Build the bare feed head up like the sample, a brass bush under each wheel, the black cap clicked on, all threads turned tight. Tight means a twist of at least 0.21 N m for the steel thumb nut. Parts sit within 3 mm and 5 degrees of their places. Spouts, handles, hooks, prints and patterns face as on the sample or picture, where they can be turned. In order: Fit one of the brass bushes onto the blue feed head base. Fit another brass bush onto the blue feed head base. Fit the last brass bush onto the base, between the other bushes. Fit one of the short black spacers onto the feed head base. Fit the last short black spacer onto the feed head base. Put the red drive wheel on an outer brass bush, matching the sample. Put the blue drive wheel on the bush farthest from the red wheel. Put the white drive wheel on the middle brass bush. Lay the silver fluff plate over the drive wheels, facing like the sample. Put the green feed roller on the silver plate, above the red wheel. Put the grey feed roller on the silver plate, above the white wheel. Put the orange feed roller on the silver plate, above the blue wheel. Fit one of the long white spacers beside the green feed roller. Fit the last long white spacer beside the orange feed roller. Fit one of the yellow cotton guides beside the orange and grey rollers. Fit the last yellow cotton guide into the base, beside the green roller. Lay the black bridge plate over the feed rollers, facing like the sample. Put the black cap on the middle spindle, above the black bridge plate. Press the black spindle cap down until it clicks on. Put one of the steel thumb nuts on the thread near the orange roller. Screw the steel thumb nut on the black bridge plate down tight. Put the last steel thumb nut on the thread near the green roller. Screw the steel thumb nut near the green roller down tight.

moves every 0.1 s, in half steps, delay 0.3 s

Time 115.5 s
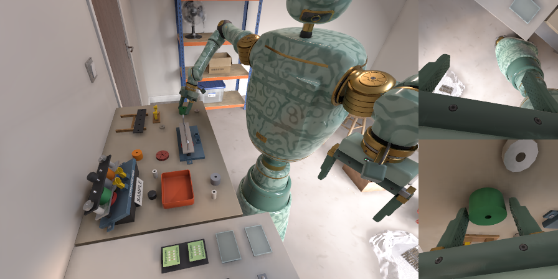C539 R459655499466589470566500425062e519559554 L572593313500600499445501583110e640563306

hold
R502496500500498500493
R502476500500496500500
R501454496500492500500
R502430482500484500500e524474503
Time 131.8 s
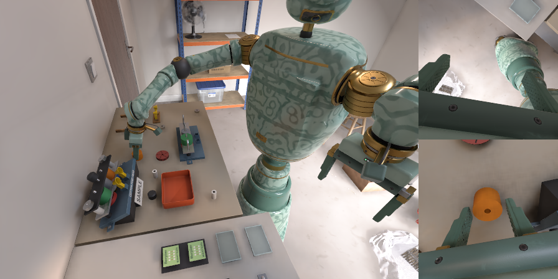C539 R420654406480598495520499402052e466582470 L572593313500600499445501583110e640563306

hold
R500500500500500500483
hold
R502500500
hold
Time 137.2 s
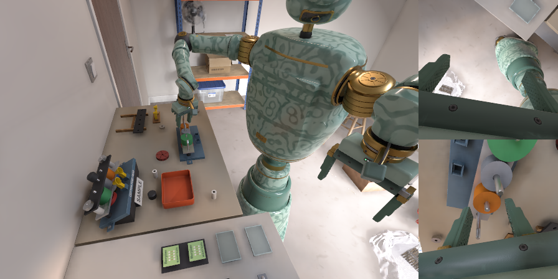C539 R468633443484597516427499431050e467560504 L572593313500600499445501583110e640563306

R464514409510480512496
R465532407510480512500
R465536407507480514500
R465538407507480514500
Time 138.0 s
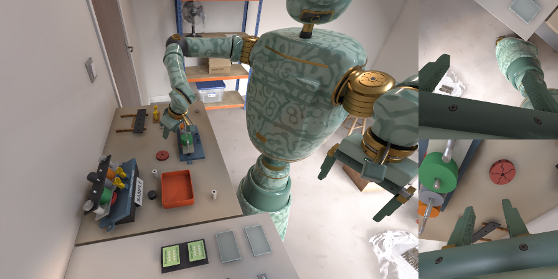C539 R455632409463590523449501414042e465563462 L572593313501600499445501583110e640563306

R468534411503480515500
R474528429503484513500
R482520451502488509500
R491510476
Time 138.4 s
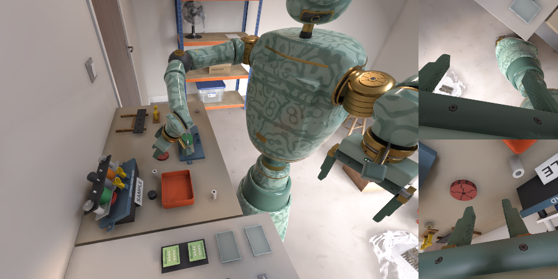C539 R447640388452585521461501408042e472573444 L572593313501600499445501583110e640563306

R495504493
R498500502498498502500
R500500502
hold
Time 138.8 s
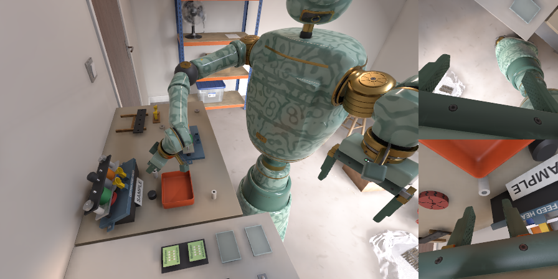C539 R444643379446582519468501405042e476576438 L572593313500600499445501584110e640563306

hold
hold
R503516503500500500490
R507532506500500502486
R505540503
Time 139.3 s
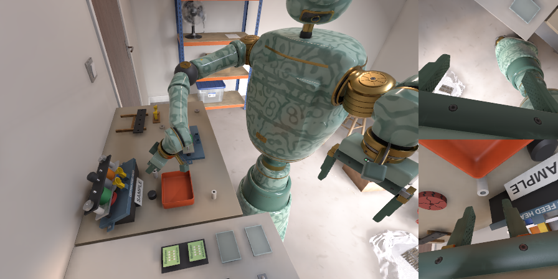C539 R444643379446582518469500405042e475576439 L572593313500600500445501583110e640563306

R502538500
R502530500
R500516502
R502508500
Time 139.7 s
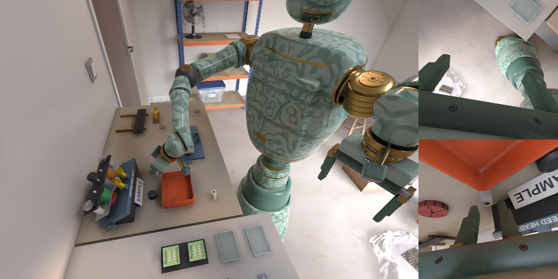C539 R445650380445582518468499405028e477581438 L572593313500600499445501583110e640563306

hold
hold
R500498502500500500483
hold
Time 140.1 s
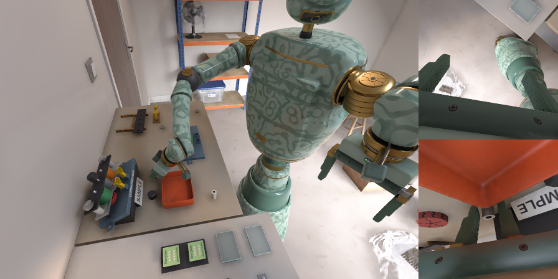C539 R445654380445582518468499405028e477583438 L572593313500600499445501583110e640563306

hold
hold
R500494500
R500474500498506500493
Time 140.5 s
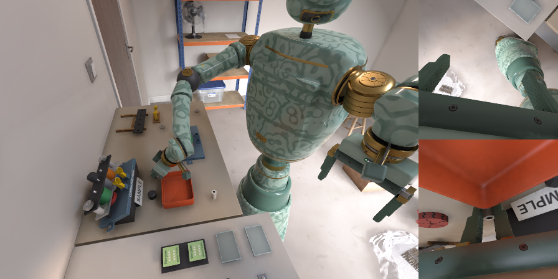C539 R445654380445582518468500405017e477583438 L572593313500600499445501583110e640563306

R503450505498512500500
R519428518500520500500e487448503
R535416536502528500500
R554424554500532500500
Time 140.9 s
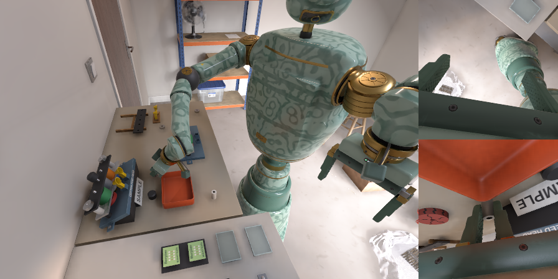C539 R445648380446582519465499406017e476580438 L572593313500600500445501583110e640563306

R568438566500534498500
R572444573502534498500
R574444573502534498500
R577448572502534498500
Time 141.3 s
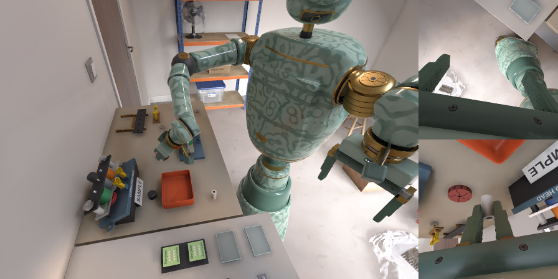C539 R456633390451582529446498416017e472565442 L572593313500600500445501584110e640563306

R571456568502532498500
R553488550502522498500
R531518529
R514522513
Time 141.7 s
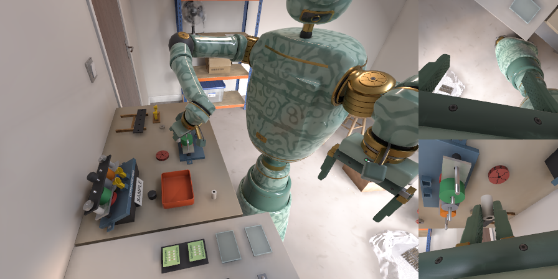C539 R471622405459582540428498430017e472549446 L572593313500600500445501583110e640563306

R505512505
R502506500
R500504500
R500502500
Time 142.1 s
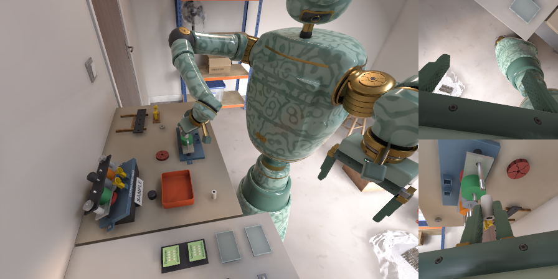C539 R475625409461582542425499433017e472549446 L572593313501600500445501583110e640563306

hold
hold
R504506501
R508514502
R506518501
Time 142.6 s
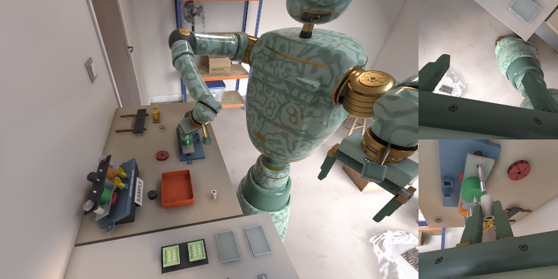C539 R475626409461582542425499434017e472550446 L572593313500600499445501583110e640563306

R502520500
R502530500
R502542500
R502552500
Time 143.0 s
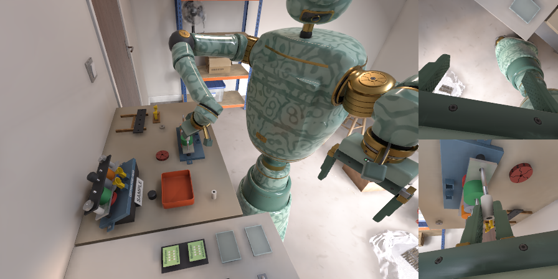C539 R476629409461582542425499433017e472552445 L572593313500600499445501583110e640563306

R502558502
R502550500
R502526500
hold
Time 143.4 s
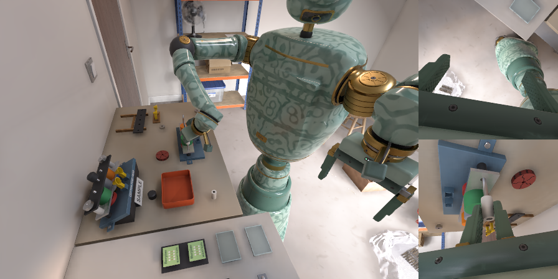C539 R476638409461581543425499434017e472560443 L573593313500600499445501583110e640563306

R502502500
hold
R502500500
R502500500500500500510
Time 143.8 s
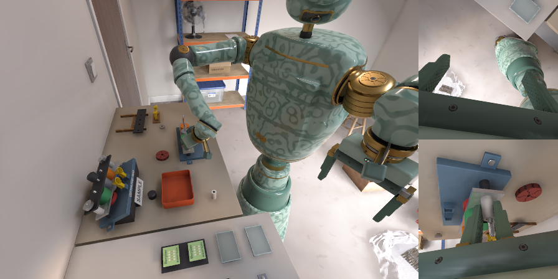C539 R476643409461582542425499434017e471563443 L572593313500600499445501583110e640563306

R502500500500500500509
hold
hold
R500496502
R500476502
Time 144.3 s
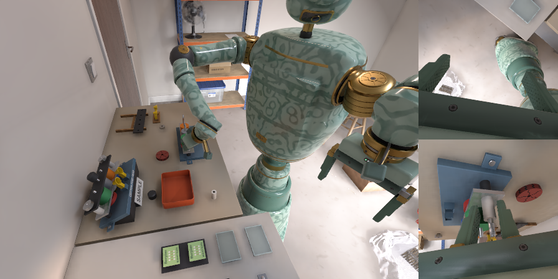C539 R476643409461582543425499434026e472563443 L572593313500600500445501583110e640563306

R500454498498502500500
R507444485497504497500
R516448471493508492505
R528474447486516489500e507496487
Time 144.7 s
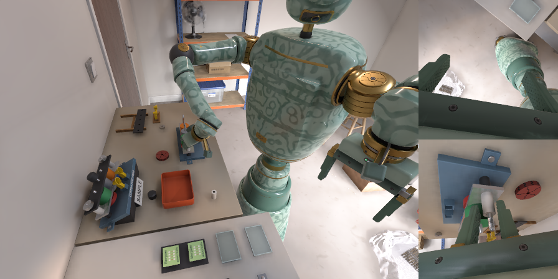C539 R476639409462582542425499434026e471559444 L572593313500600500445501583110e640563306

R538504426481522486504
R542522417477524485500
R545524415475524484504
R545526415474524486500
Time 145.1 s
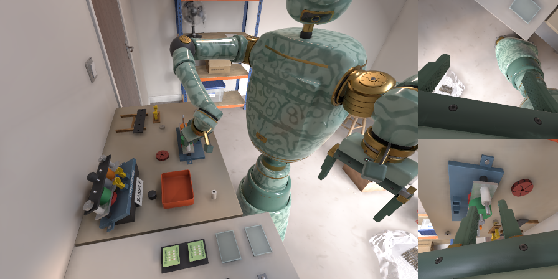C539 R482633398472588538418499442035e473557441 L572593313500600499445501583110e640563306

R543526415474524486500
R541528413472524488500
R541528413472524490500
R541526415471524492500
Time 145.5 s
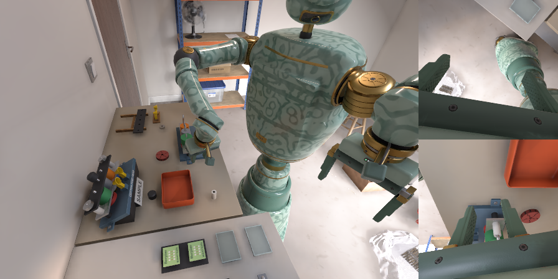C539 R491638380488596525409500458039e478564433 L572593313500600499445501583110e640563306

R540524419473522492500
R532518435479518493500
R520512453484512497500
R509506475490506500500
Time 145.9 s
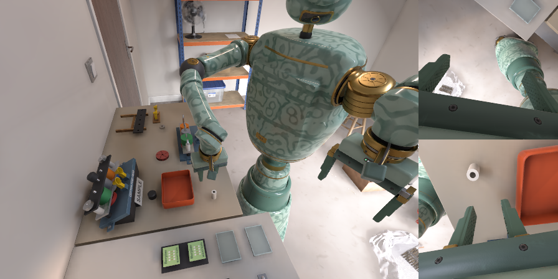C539 R500643362498600507403500474039e483572426 L572593313500600499445501583110e640563306

hold
hold
hold
hold
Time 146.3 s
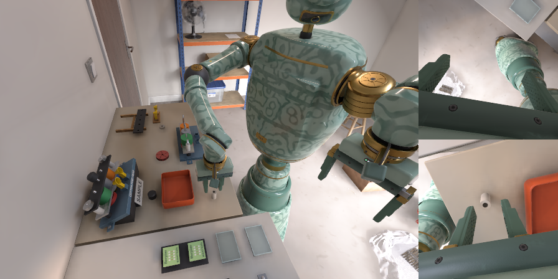C539 R502645356500600500402500480039e486574424 L572593313500600499445501583110e640563306

hold
R507516506498500500493
R510530508498500500489
R507538508
R503536503
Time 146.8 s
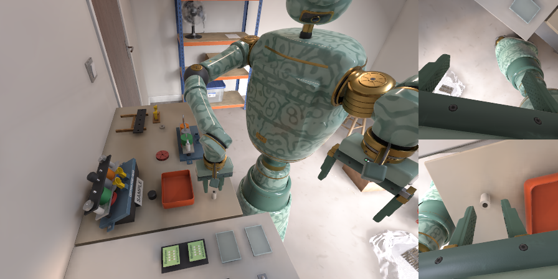C539 R503646356500600500402500480037e485575425 L572593313500600500445501583110e640563306

R502528500
R502516500
R500508502
hold
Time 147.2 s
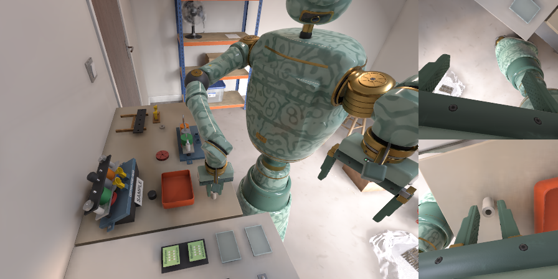C539 R504654357500600499402500480028e486580425 L572593313500600500445501583110e640563306

hold
R500498500500500500483
hold
hold
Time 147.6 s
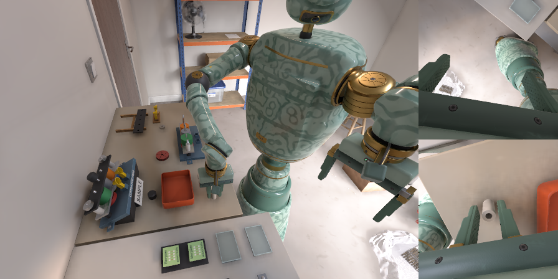C539 R504655357500600499402500480028e487580425 L572593313500600499445501583110e640563306

hold
R500496502500502500492
R499478506500506500500
R494460517500512500500
R484450544500522500500
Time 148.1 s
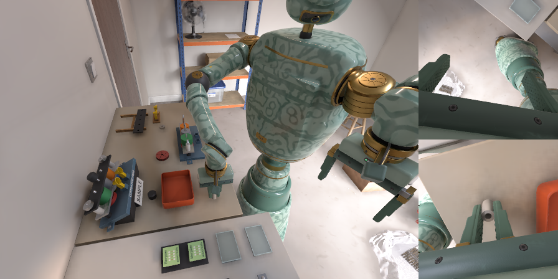C539 R504655357500600499402500480017e486580425 L572593313500600500445501583110e640563306

R475450570500532500500
R467456587500536498500
R466464593502536498500
R467468595502536498500
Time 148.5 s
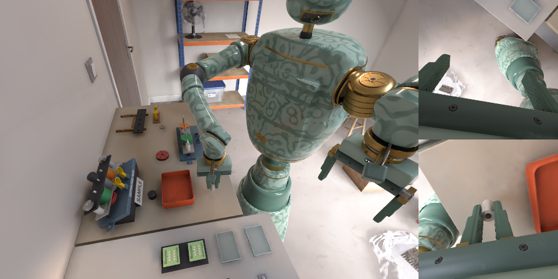C539 R500645365499600499400499496017e478572433 L572593313500600500445501583110e640563306

R467470595502536498500
R467470597502536498500
R465470597502536500500
R465470595502536500500
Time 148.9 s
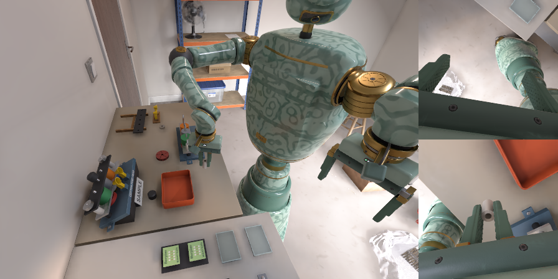C539 R493638385500600499402500522017e468563451 L572593313500600500445501583110e640563306

R467470595502536498500
R467470595500536498500
R465470597500536498500
R465470597502536500500
